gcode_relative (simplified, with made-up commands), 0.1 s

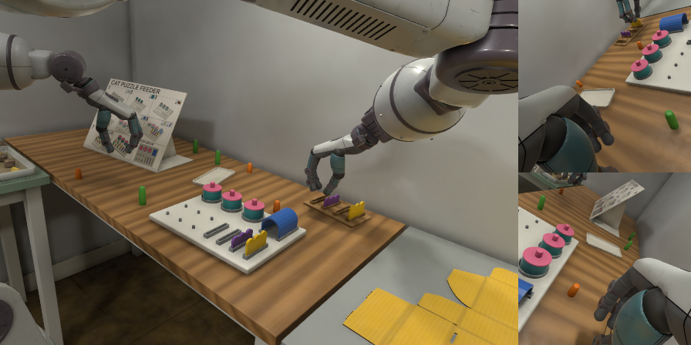R 676 -296 100, 2 6 -100, 27 96 7, 17, tips 21 39 153, 34 77 154, 9 77 154. L 482 277 135, 1 1 -100, -76 65 0, 30, tips 22 -33 153, 34 -83 155, 9 -84 154. Base. Camera -222 -571 473, 83 44 -35, 49 -87 8

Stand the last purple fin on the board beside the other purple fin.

T1 G91 G1 X21.8 Y-2.9 Z-3.3 A-0.4 B0.0 C-0.8 S17.9
T2 G91 G1 X0.0 Y0.0 Z0.0 A0.0 B0.0 C0.0 S29.8
